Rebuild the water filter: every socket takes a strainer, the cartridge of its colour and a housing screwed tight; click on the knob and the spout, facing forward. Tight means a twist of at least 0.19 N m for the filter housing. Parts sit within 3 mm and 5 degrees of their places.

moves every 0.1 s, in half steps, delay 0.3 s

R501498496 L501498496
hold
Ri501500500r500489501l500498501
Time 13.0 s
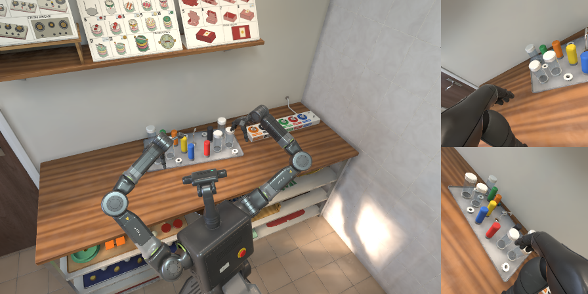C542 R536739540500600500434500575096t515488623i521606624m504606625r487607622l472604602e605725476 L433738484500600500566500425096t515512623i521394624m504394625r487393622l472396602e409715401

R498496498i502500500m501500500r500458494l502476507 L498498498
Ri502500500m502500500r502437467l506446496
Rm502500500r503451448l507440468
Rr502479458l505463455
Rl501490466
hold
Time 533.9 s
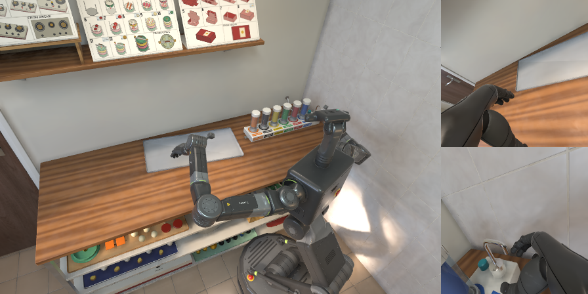C542 R695784656465558573587491549056t515511624i523582626m506582625r490540566l478539560e711761531 L467737483500600500569500428096t515512623i521394624m504394625r487393622l472396602e496704389

R488514534
R487512530
R486510526
R489508522
R491504514
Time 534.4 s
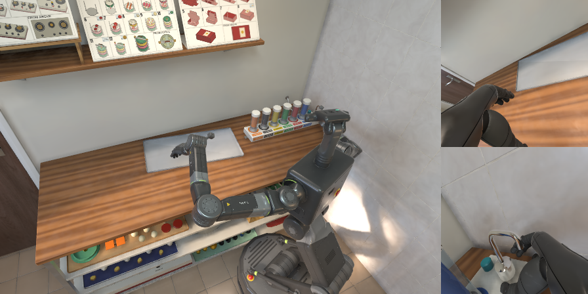C542 R693791666465558574587490549056t515511624i523582626m506582625r490540566l478539560e703762540 L467737483500600500569500428096t515512623i521394624m504394625r487393622l472396602e496704389

hold
hold
hold
hold
hold
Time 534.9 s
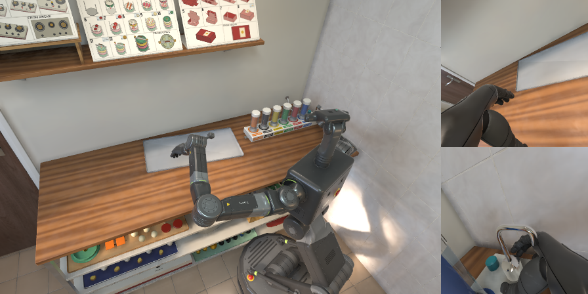C542 R691793670465558574587490549056t515511624i523582626m506582625r490540566l478539560e698763545 L467737483500600500569500428096t515512623i521394624m504394625r487393622l472396602e496704389

R500496498
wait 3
Rt500503500i500497500m500497500
Rt500505500i500495500m500495500
Rt500505500m500495500
Rt500504500i500495500m500495500
Rt500504500i500494500m500495500
Rt500504500i500494500m500495500
Rt500504500i500494500m500495500
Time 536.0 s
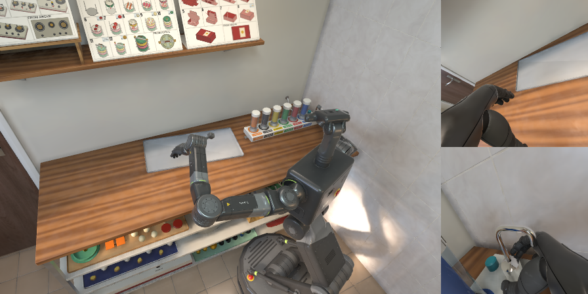C542 R691793670465558574587490548049t515515624i523578626m506579625r490540566l478539560e698763545 L467737483500600500569500428096t515512623i521394624m504394625r487393622l472396602e496704389

Rt500504500i500499500m500495500
R498498498t500504500m500495500
Rt500504500m500500499
Rt500508498i500492498m500495498l501500499
Rt502526492i498483496m499486495r500500498l501500497
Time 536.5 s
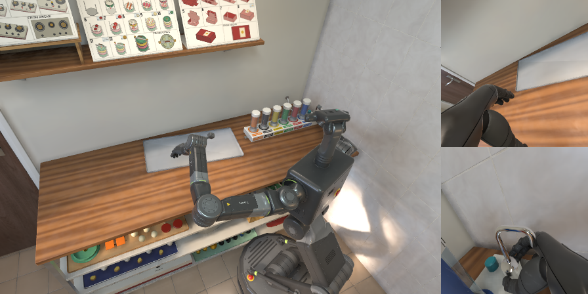C542 R691793670466558574587490548036t515521624i524572626m506571626r490540566l478539560e698763545 L467737483500600500569500428096t515512623i521394624m504394625r487393622l472396602e496704389

Rt504540483i497475492m499478491r500500497
Rt505543480i497474491m499477490r500500497l501500497
Rt505543480i497474491m499477490r500500497l501500497
R498492498r500500497
R498490498r500500497l500500498
R498488498m500477490r500500497l500500498
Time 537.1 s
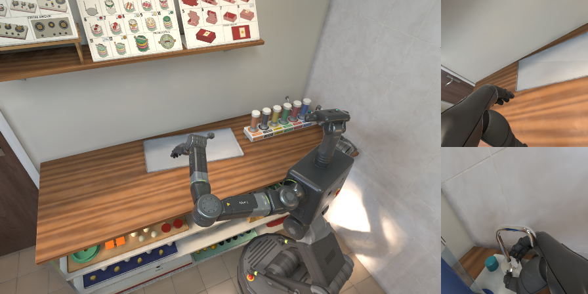C542 R691793670465558574587490549030t515525624i524570626m506569625r490540563l479539557e698763545 L467737483500600500569500428096t515512623i521394624m504394625r487393622l472396602e496704389

R498486498
R498482498r500501498l500501498
R498480498
R498476498
R499474496t507544479i497474491r499501499l500501499
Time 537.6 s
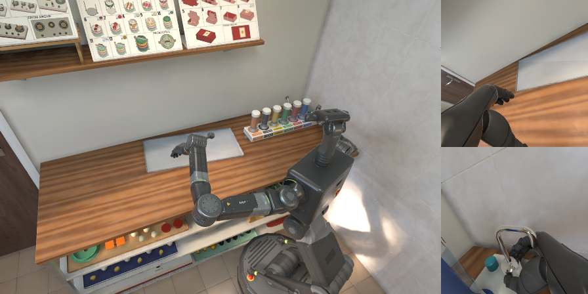C542 R691793670466559573587491548030t515525624i524570626m506569625r491540558l479539553e698763545 L467737484500600500569500428096t515512623i521394624m504394625r487393622l472396602e496704389

R499472496
R499482494
Ri496475491r500501499l500501499
R502504500
hold
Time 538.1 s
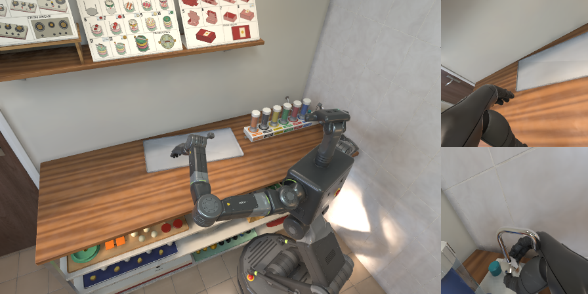C542 R691788670465558574587490549030t515524624i524569626m507569625r490541557l478541551e699762545 L467737483500600500569500428096t515512623i521394624m504394625r487393622l472396602e496704389

hold
hold
Rt505544479r500501500
R498496498t504543480i498476492m499479491
R500490498498492500500t504542481m499480492
R500482500497486497500t504541482i497477492
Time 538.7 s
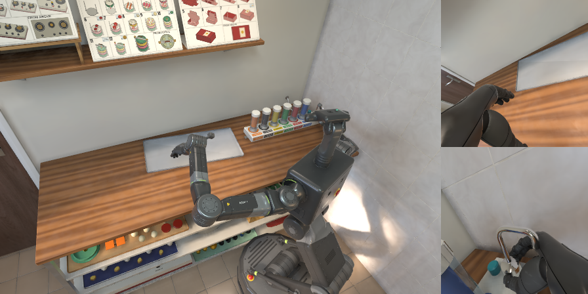C542 R691789670465558574587490549030t515524624i523569625m507569625r490542556l478542551e699762545 L467737483500600500569500428096t515512623i521394624m504394625r487393622l472396602e496704389

R502478500497482495500t504540483i496478493m498480492e530456505
R502480500497484495500t505539483
R502486498i498479493
Rt505538484m499481492
hold
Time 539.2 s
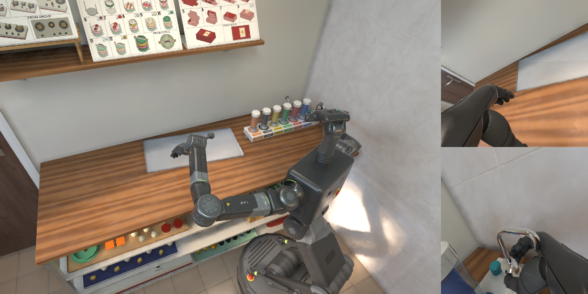C542 R691787670461560570583490555030t514524624i524569626m507569625r490543556l478542550e703757545 L467737483500600500569500428096t515512623i521394624m504394625r487393622l472396602e496704389

hold
R496500499498504502500
R496504499495506503500
R496508499495506503500
R498512500495504503500
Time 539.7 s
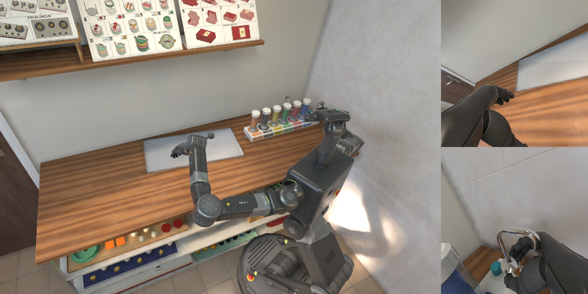C542 R691786670459561568581489558030t514524624i525569626m506569625r490543556l478542550e705754545 L467737483500600500569500428096t515512623i521394624m504394625r487393622l472396602e496704389

R498514500
R498516500500502500500
R498516498
R498514498
hold
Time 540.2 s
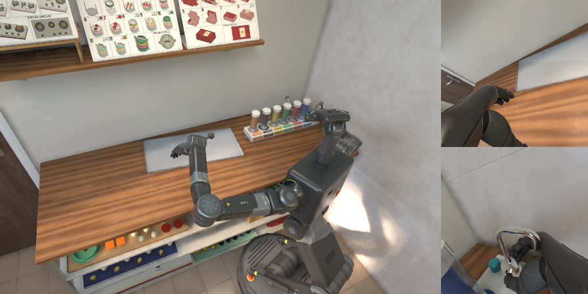C542 R691789670460563567583493556030t514524624i525569626m506569625r490543556l478542550e703755546 L467737483500600500569500428096t515512623i521394624m504394625r487393622l472396602e496704389

hold
hold
R498504500
R498512500
R498518498
R498522498
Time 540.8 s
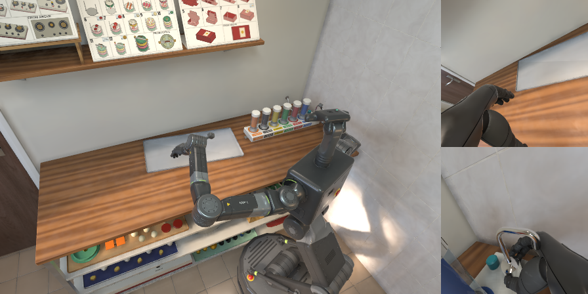C542 R691792670461562568583493555030t514524624i525569626m506569625r490543556l478542550e701757546 L467737483500600500569500428096t515512623i521394624m504394625r487393622l472396602e496704389

R498528500
R498532500
R498534500t502537485i495478493m500482494
hold
Rt502537485i496478493m499482493
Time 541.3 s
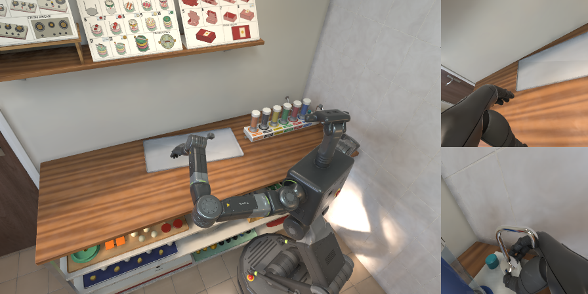C542 R691793670460561568583492555030t516524624i526569626m506568624r490543556l478542550e700759546 L467737483500600500569500428096t515512623i521394624m504394625r487393622l472396602e496704389

hold
hold
R498516502
R498504502
R497494503
R496486501
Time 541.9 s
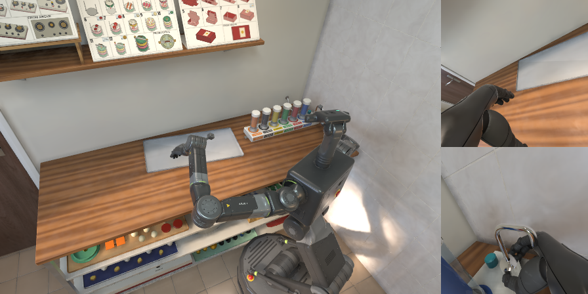C542 R691794670460561569583492555030t518525624i526570626m507568624r490543556l478542550e699759546 L467737482500600500569500428096t515512623i521394624m504394625r487393622l472396602e496704389

R496486501
R496486501
hold
Rt505537484i496479493
hold
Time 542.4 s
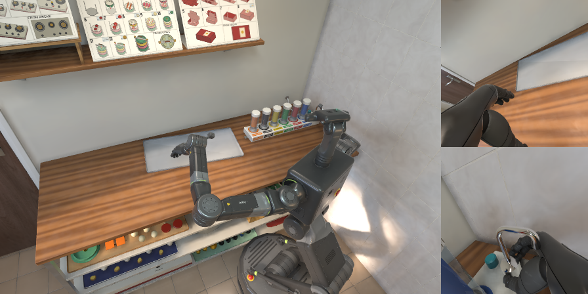C542 R691793670461563567583493555030t516524624i525569626m506568624r490543556l478542550e701758546 L467737483500600500569500428096t515512623i521394624m504394625r487393622l472396602e496704389

Rt502520494i498489497m500491497
Rt500501500i501500500m500499500
Rt500499500i501501500m500501500
Rt500499500i501501500m500501500
Rt501499500i500502500m500501500
Rt501498500i500502500m500502500
Rt501492500i499507500m500509500r500498503l500498503
Rt500489500i499511500m501515500r500497504l500499503
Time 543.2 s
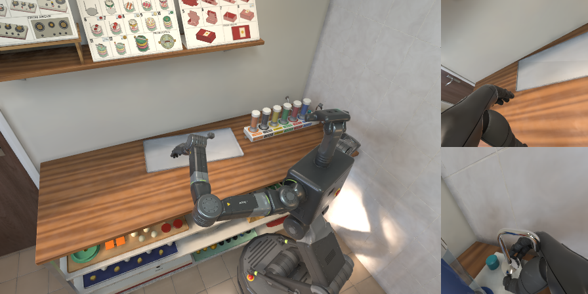C542 R691792670461562568583493555035t515521624i526571626m506571625r490543556l478542550e701758546 L467737483500600500569500428096t515512623i521394624m504394625r487393622l472396602e496704389

Rt500492500i499508499m501510500r500500505l501498506
Ri499504499m500503500r500499504l501499503
Rm500498500r500500502l500500502
Rr500500502l500500502
R500494492t500501500r500500502e511490496
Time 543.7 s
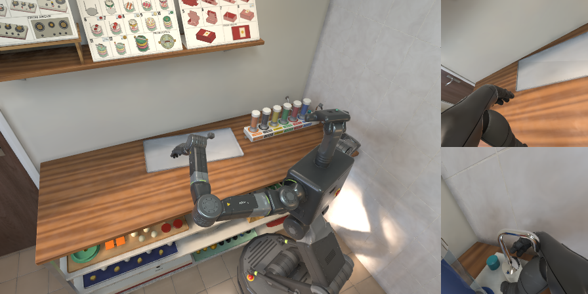C542 R691792670460562568583493555057t515512624i525582626m506584625r490541560l478540554e701758546 L467737483500600500569500428096t515512623i521394624m504394625r487393622l472396602e496704389

R504490480
R507486471r500500502l500500502
R509484467
R512478466r500500502
R516470465
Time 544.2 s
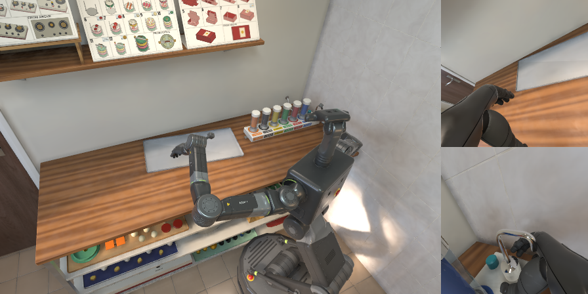C542 R692791668460562568583493555056t516511624i524582625m506582625r490541564l478540558e703757545 L467737483500600500569500428096t515512623i521394624m504394625r487393622l472396602e496704389

R515456462
R513440460
R507428459
R501422457e532482468
R497420460e527482471
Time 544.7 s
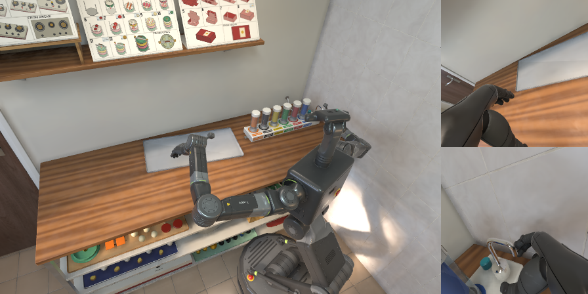C542 R695784659461562568583493555056t516511624i524582625m506582625r490541566l478540559e711754537 L467737483500600500569500428096t515512623i521394624m504394625r487393622l472396602e496704389

R497418460
R497428467
R498444473
R498464483
R497482493
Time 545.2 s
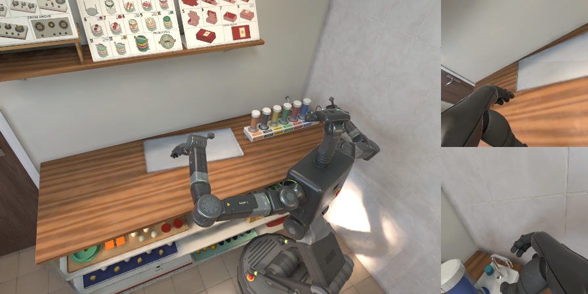C542 R696765649461562568583493555056t516511624i524583625m506582625r490541566l478540559e719750530 L467737483500600500569500428096t515512623i521394624m504394625r487393622l472396602e496704389

hold
hold
hold
hold
hold
hold
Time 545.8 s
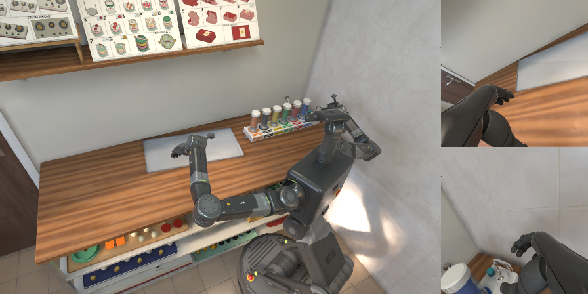C542 R696759646460562568583493555056t516511624i524583625m506582625r490541566l478540559e720751528 L467737483500600500569500428096t515512623i521394624m504394625r487393622l472396602e496704389

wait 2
R495490478
R489482457
R487472431e512518456
R483468420e513518450
R483466414e512518447
R482468416e507520450
R487472431e505514458
R489480450e505508470
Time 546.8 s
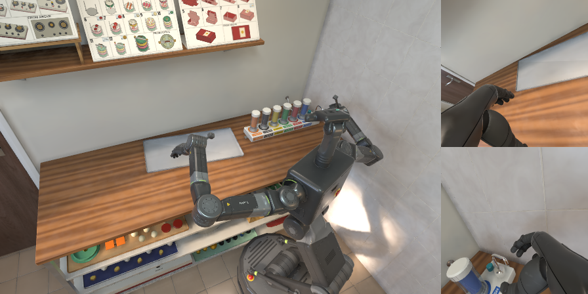C542 R694755635461562568583493555056t516511624i524583625m506582625r490541566l478540559e722754520 L467737483500600500569500428096t515512623i521394624m504394625r487393622l472396602e496704389

R494490474
hold
hold
hold
hold
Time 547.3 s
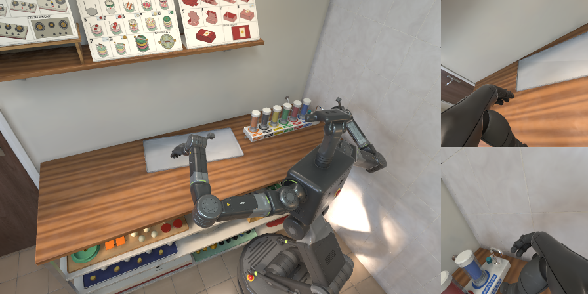C542 R691749620461562568583493555056t516511624i524583625m506582625r490541566l478540559e723757511 L467737483500600500569500428096t515512623i521394624m504394625r487393622l472396602e496704389

R498498500
hold
hold
hold
hold
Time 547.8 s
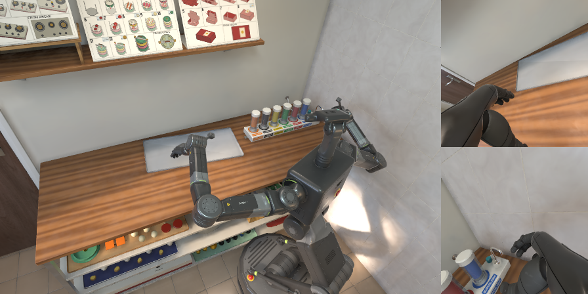C542 R691749620460562568583493555056t516511624i524583625m506582625r490541566l478540559e723757511 L467737483500600500569500428096t515512623i521394624m504394625r487393622l472396602e496704389

hold
hold
hold
hold
hold
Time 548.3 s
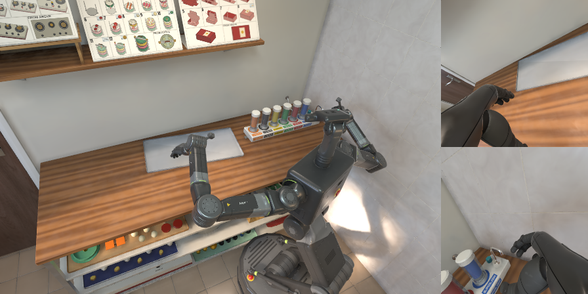C542 R691749620460562568583493555056t516511624i524583625m506582625r490541566l478540559e723757511 L467737483500600500569500428096t515512623i521394624m504394625r487393622l472396602e496704389

done
